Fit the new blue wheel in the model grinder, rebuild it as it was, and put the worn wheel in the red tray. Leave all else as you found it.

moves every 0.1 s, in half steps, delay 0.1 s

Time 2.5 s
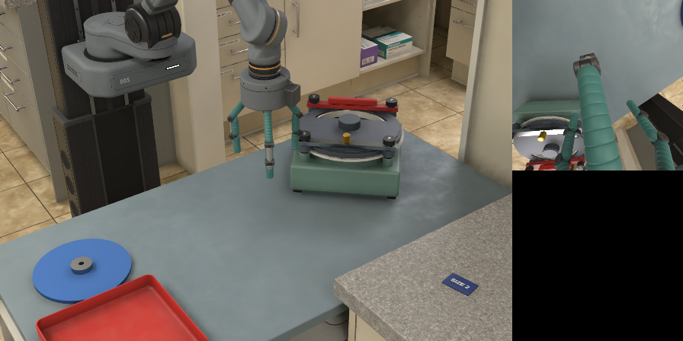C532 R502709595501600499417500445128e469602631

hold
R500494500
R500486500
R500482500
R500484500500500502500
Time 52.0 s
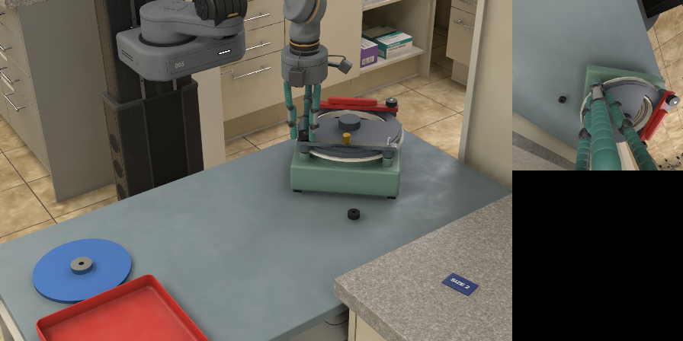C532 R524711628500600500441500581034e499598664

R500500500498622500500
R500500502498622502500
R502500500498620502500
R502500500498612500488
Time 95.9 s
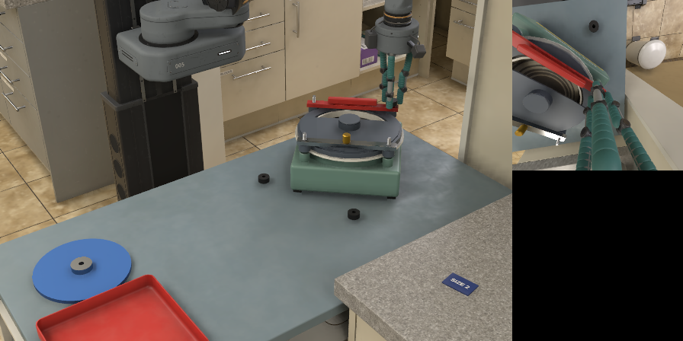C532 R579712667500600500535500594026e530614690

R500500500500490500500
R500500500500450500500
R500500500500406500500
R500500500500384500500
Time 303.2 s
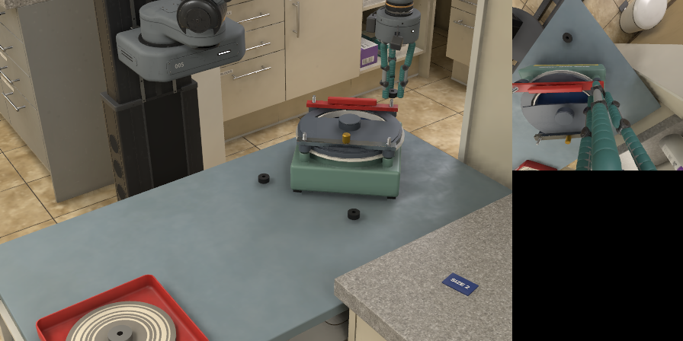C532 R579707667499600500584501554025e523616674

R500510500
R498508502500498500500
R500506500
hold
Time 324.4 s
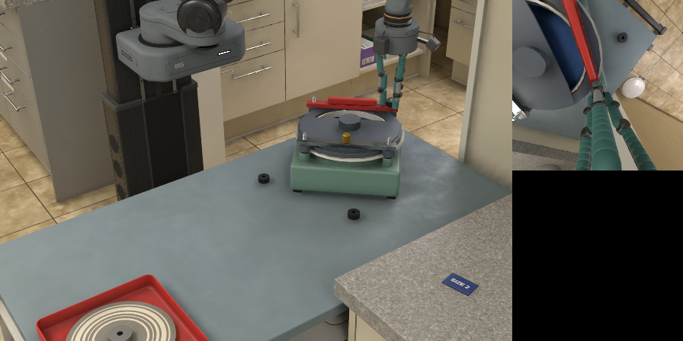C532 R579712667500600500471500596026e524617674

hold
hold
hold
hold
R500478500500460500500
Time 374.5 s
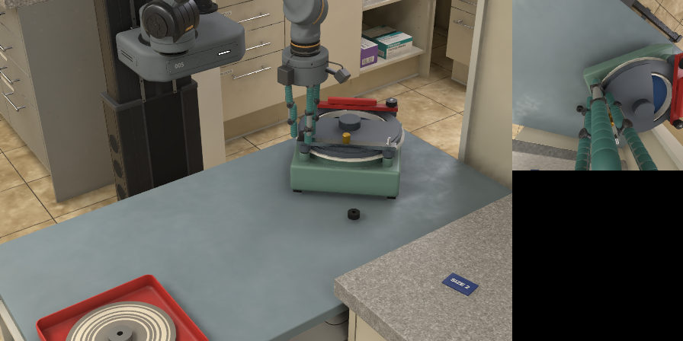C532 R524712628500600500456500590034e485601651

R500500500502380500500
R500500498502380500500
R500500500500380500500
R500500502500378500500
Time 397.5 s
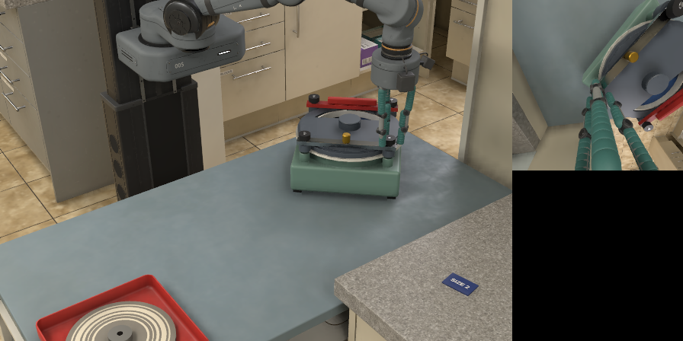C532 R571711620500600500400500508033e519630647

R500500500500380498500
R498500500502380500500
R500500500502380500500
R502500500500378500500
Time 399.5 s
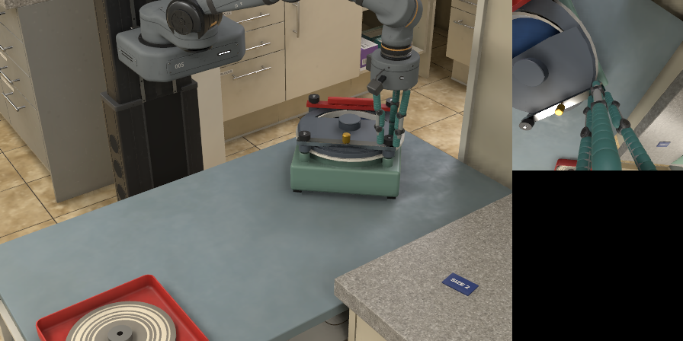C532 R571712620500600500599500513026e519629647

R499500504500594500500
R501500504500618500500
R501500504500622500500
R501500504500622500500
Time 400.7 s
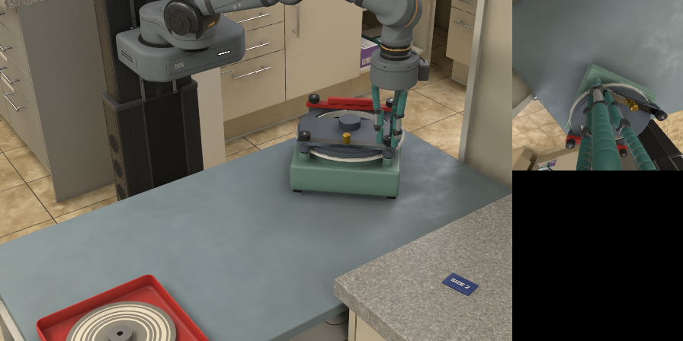C532 R570712620500600500429500429025e519630647

R502500502500620500500e500504498
R502500502500620500500
R502500502500622500500
R500500502498622502500
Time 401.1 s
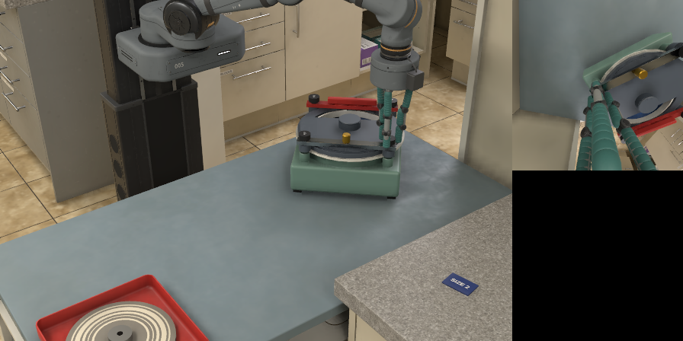C532 R571712620500600500400500500025e519630647

R500500502498620502500e500510500
R500500500500620500500
R500500500500620500500
R500500500498622500500
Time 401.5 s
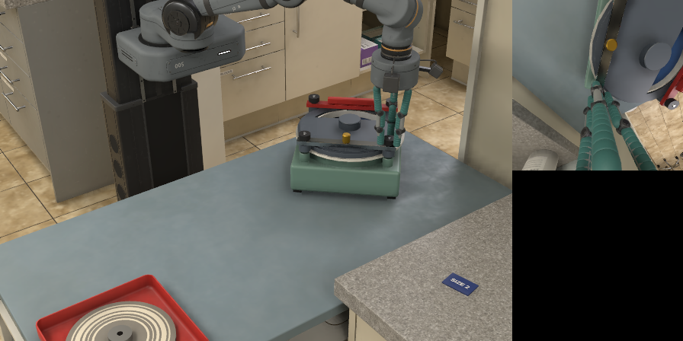C532 R571712620500600500447500585025e519631646

R500500502498614500510
R500500502500572500508
hold
R498500498
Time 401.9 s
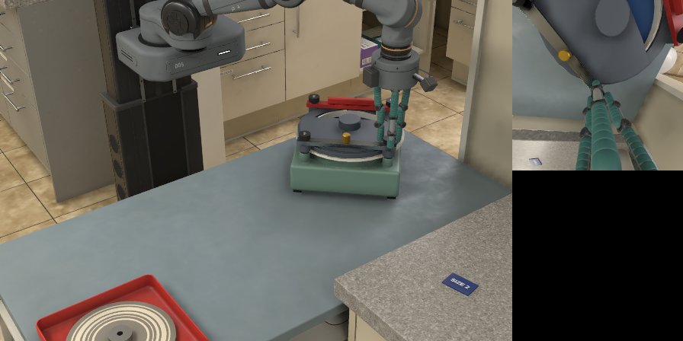C532 R571712620501600500509500600034e518631646

R498500498500492502500
R500500498500450500500
R502500500500404500500
R500500500500384500500
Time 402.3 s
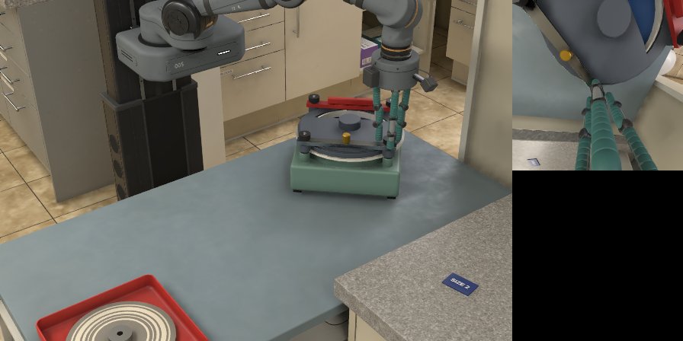C532 R571712620500600500495500600034e518631646

R500500500500380500500
R500500500500378500500
R500500500502378500500
R500500500502380500500e498504498
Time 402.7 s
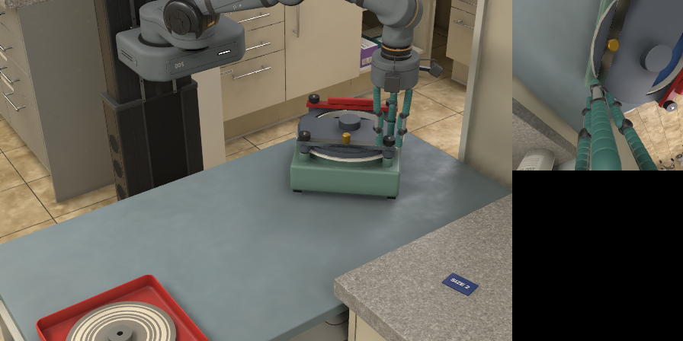C532 R571712620500600500420500559034e519630647

R500500500502380500500
R498500500500380500500
R500500500500380500500
R500500502502378500500
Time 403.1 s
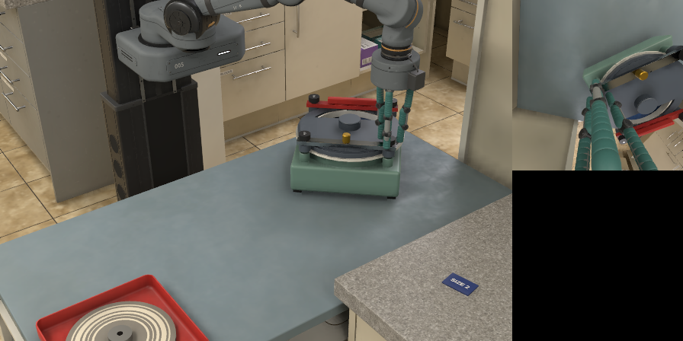C532 R571712620500600500403500475034e519630647

R500500500502378500500
R500500498500380500500
R500500500500380500500
R500500502502380500500
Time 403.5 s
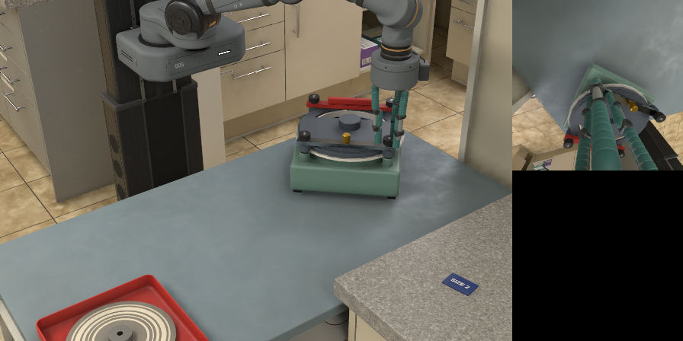C532 R571712620500600500460500408034e519629647

R500500500502380500500e497506496
R500500498500380500500
R500500500500378500500
R500500502502378500500
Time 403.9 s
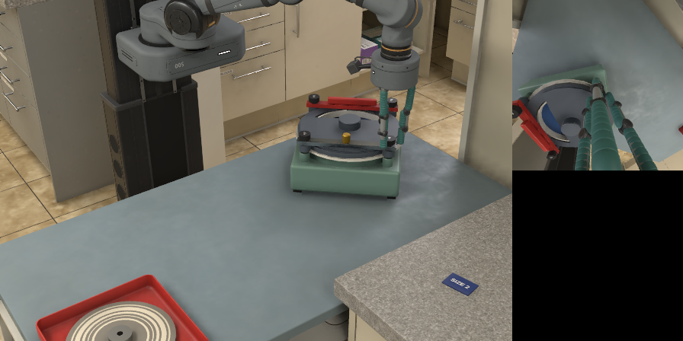C532 R571712620500600500556500417034e519630647

R500500502502380500500
R500500500500380500500
R500500500500388500485
R500500500500428500500
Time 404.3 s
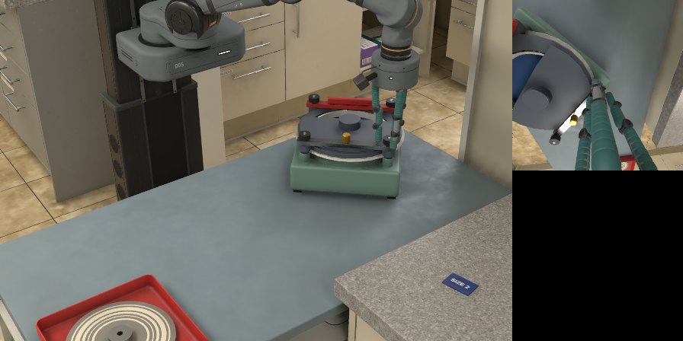C532 R571712620500600500600500491034e519629647

hold
R500500498500496500500
hold
hold
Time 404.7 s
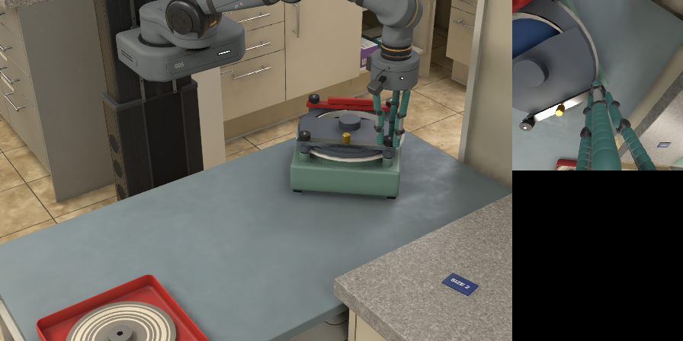C532 R571712620500600500599500513026e519629647

hold
hold
hold
hold
R500500502500550500500
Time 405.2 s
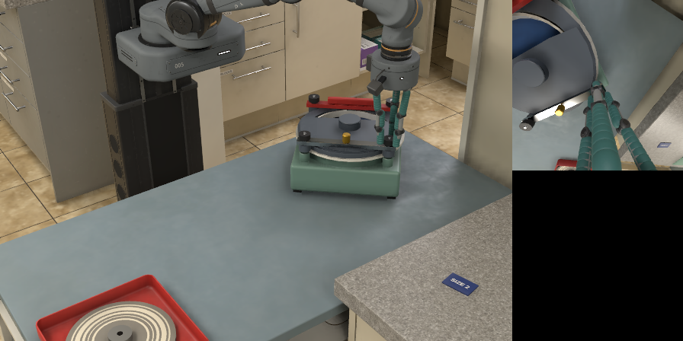C532 R571712620500600500599500513025e519629647

R500500502500598500500e498504498
R500500502500616500500
R498500502498616500500
R498500502498618502500
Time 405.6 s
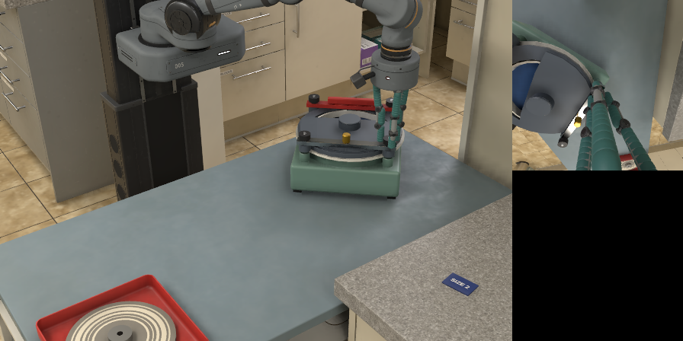C532 R571712620501600500579500439025e519629647

R498500502500618502500
R498500502500618502500e500508498
R498500502500618502500
R498500502500618502500
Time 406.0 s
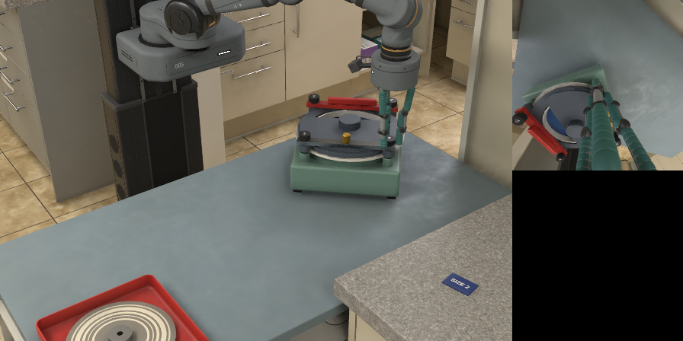C532 R571712620500600500515500401025e519630647

R499500504498618502500
R501500504498618502500
R501500504500618502500
R501500504500618500500
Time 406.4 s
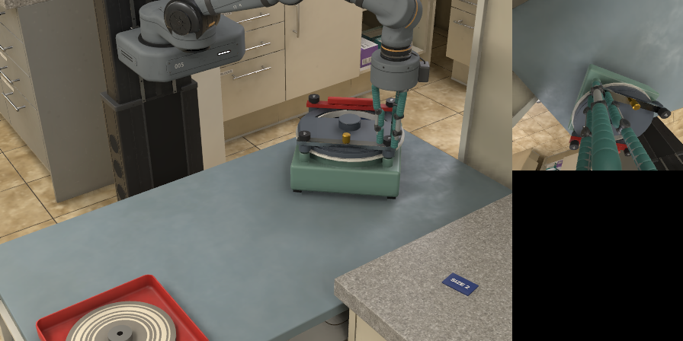C532 R571712620500600500426500433025e519630647

R501500504500618500500e498506498
R501500504500618500500
R501500504500618500500
R501500504500618502500
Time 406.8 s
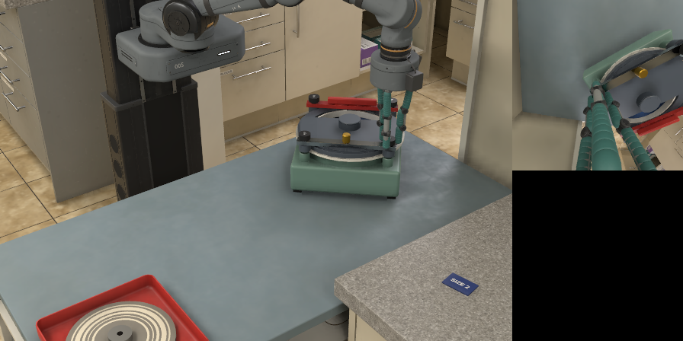C532 R570712620501600500401500514025e518630647

R501500504500618502500
R502500502498618502500
R502500502498618500500
R502500502498618500500e498506500
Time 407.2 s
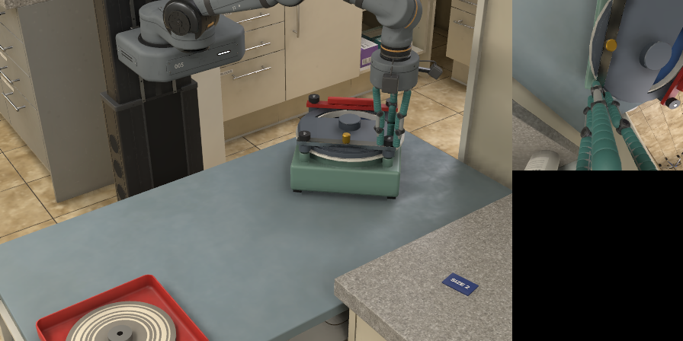C532 R570712620500600500439500579025e519631647

R502500502500610500500
R502500502500570500500
hold
hold
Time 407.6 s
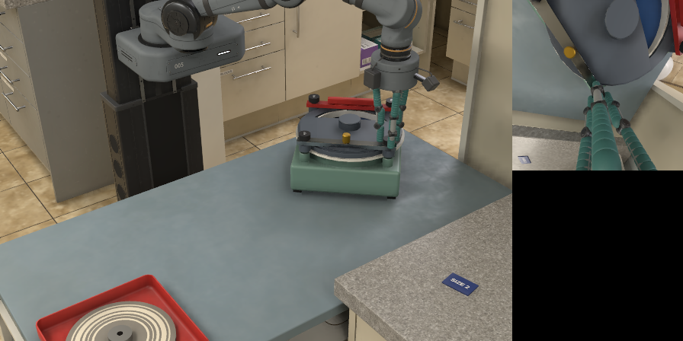C532 R571712620500600500496500600025e518631646

R500500502500504500500
hold
hold
R500500502500524500500
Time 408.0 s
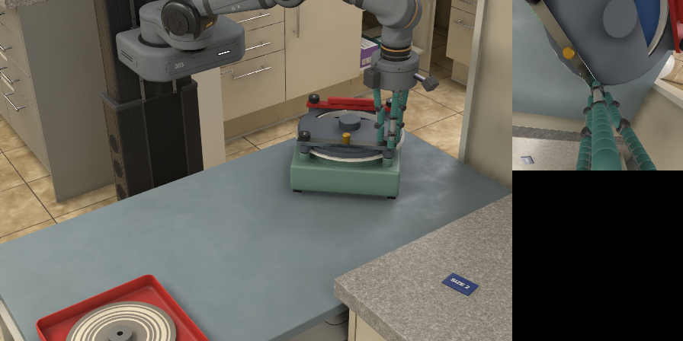C532 R571712620500600500497500600025e518631647

R500500502500544500500
R500500502500536500500
hold
hold
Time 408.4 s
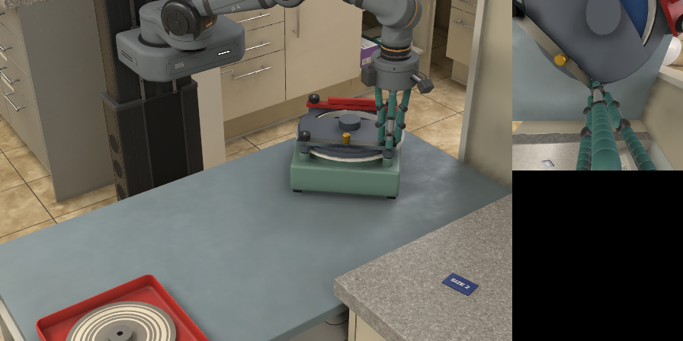C532 R571712620500600499517500599025e518631647

hold
R500500502502502502510
R500500502500502502509
R500500500500502500500
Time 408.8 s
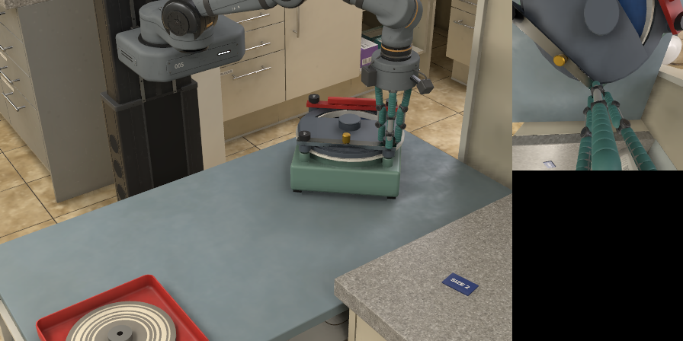C532 R571712620500600500518500598030e519632647

hold
hold
hold
R500500500
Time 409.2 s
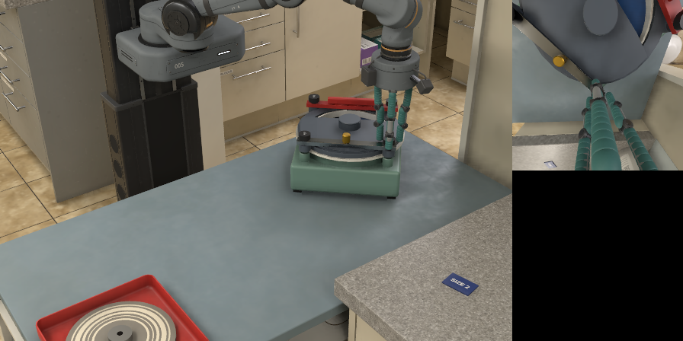C532 R571712620500600500519500598034e519631647

hold
hold
R500480500
R498460500
R495438503
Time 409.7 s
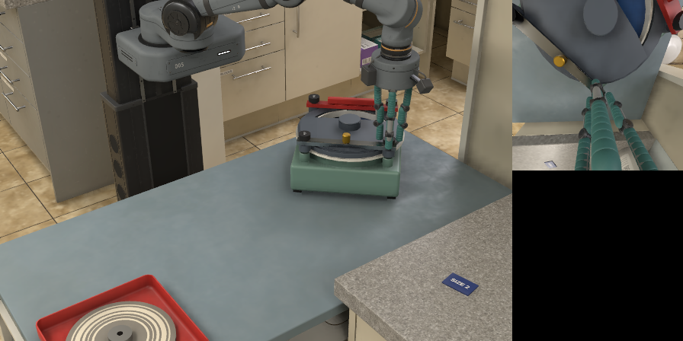C532 R571711620500600500519500598034e518631647

R489426508500500500540
R475420519500500500540
R459420531500500502540
R445424540500500502540
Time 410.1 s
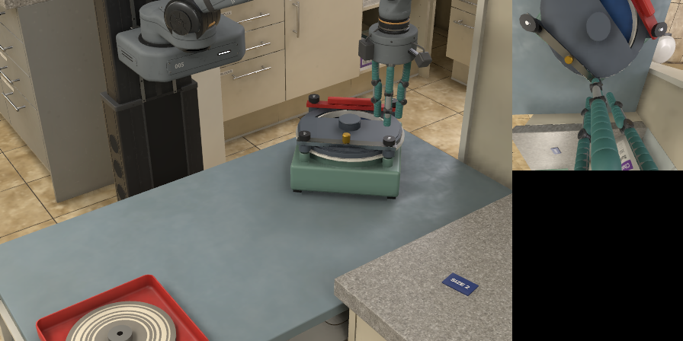C532 R567694623501600500519500598044e512618650

R436432546500500502540
R433448549500500502540
R433462549502500502540e429452523
R445478542502500502540e442470516
